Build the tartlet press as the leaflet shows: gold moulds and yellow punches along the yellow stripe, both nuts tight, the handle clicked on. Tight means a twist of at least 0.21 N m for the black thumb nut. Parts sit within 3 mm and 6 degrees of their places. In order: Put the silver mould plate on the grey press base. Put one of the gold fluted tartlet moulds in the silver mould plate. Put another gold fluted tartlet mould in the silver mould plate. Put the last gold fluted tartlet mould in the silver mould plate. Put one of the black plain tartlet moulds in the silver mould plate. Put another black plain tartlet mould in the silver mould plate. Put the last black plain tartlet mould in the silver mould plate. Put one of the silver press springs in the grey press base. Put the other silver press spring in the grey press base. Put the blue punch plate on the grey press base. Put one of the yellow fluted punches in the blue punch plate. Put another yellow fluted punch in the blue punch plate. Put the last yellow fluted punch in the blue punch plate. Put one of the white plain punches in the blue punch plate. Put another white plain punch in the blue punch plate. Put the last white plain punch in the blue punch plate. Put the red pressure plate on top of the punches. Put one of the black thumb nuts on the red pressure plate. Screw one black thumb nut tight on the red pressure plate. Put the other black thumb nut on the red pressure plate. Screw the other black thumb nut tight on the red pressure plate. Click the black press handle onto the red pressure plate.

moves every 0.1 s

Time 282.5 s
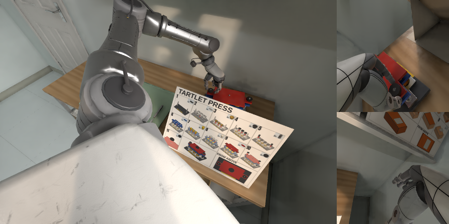C553 R616528290500600500585500553104t509490633i525612635m507613635r489613631e625503199 L560634389498600500413499549017t515473634i516425635m507453580r489456571e466543380 E558553

L500498498500492498500t500497500i500503500
L500499499500518499500i500503500
L500499499500538500500t500502500i500504500
L500499498500548500500t500499500i500501500e537524503
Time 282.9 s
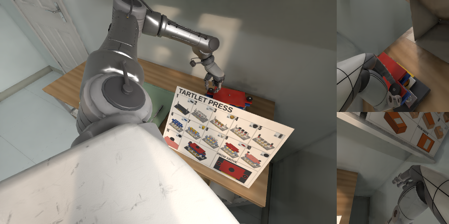C553 R616527291500600500585500553104t509490633i525612635m507613635r489613631e625503199 L560634389499600500422499563015t515472634i517428635m507453580r489456571e469545380 E558553

L500499498500550500500t501490498i501508498m500500498r500500498
L501498498500550500500t502480495i503517495m500500496r500500497e550519499
L500498498500550501500t502476493i504523492r500500497
L500498497500550501500t502478493i503522492m500500497r500500497
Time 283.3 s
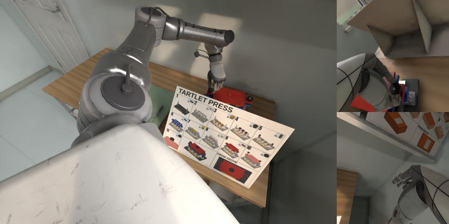C553 R616527290500600500585500553104t509490633i525612635m507613635r489613631e625503199 L560634389501600500483500599011t515469634i518430635m507453576r489456569e485552380 E558553

L500498497500550501500t502476492i503523491m500500497r500500497e549511492
L500498498501551501500t502477492i502522492m500500497r500500497
L500498498501547502500t502482495i502517495
L500498498501530502500t500494499i500506499m500500501r500500501
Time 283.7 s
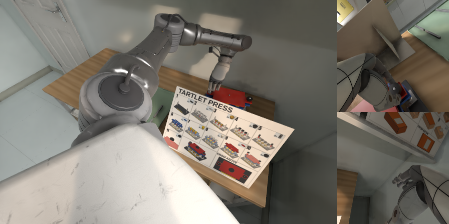C553 R615527290500600500585500553104t509490633i525612635m507613635r489613631e624503199 L559634389501600500551500586011t515468634i516430635m507453573r489456565e500556377 E558553

L500498498501512501500t500501500i501500500m500500502r500500502
Lt500501500
Lt500501500i501500500
Lt500501500
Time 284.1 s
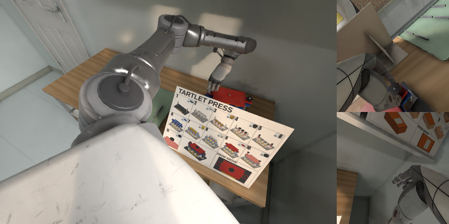C553 R615527290500600500585500553104t509490633i525612635m507613635r489613631e625503199 L560634389500600500560500580014t515471634i517428635m507453575r489456567e502556377 E558553

Lt500503500i500498500
Li500497499
hold
Lt500502500m500500502r500500502
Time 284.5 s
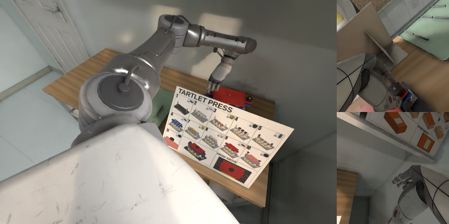C553 R615527290500600500585500553104t509490633i525612635m507613635r489613631e624503199 L559634389500600500560500580018t515473634i518425635m507453575r489456567e502556377 E558553

Lt500502500i499499501m500500504r500500503
Li499498501m500500504r500500503
Lr500500502
Lt500501500m500500502
Lr500500501
hold
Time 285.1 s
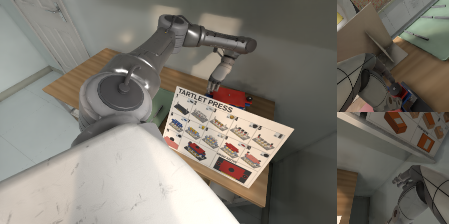C553 R615527290500600500585500553104t509490633i525612635m507613635r489613631e624503199 L560634389500600500560500580021t514476634i517423635m507453580r489456571e502556377 E558553

hold
L500499498m500499500
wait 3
L499497499
L499497499500497500500
L499497499500480500500e495497501
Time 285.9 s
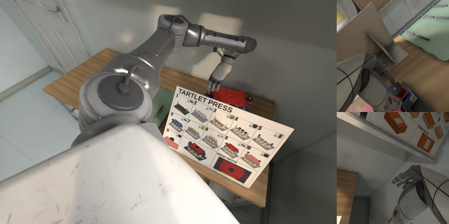C553 R615528290500600500585500553104t509490633i525612635m507613635r489613631e624503199 L560633389500600500556500583021t514476634i517423635m507453580r489456571e502556377 E558553

L499498499500462500500
L498498500500452500500
L498499499500450499500e465494507
L499498499500450499500
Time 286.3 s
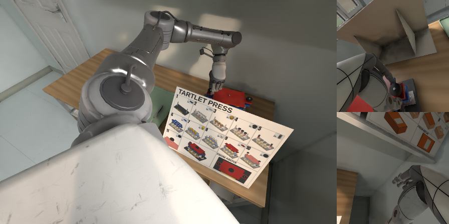C553 R615528290500600500585500553104t509490633i525612635m507613635r489613631e625503199 L559634389499600501492499600022t514476634i517423635m507453580r489456571e490554379 E558553

L500497498499450499500
L499498498499450499500e457486503
L499498499500450499500t500499500i499501500
L499498499500450498500t501496500i500505500
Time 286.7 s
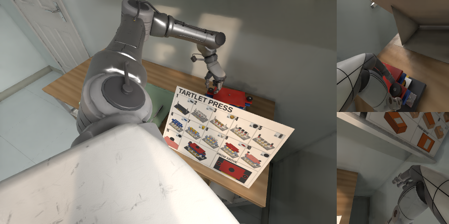C553 R616527290500600500585500553104t509490633i525612635m507613635r489613631e625503199 L560633389498600500428498569021t514475634i516423635m507453580r489456571e473547381 E558553

L499498499500453498500i500505500
L499498498500470498500t501496500i500505500e485485498
L500498497500492498500t501497500i500504500
L500499499501518499500i500505499
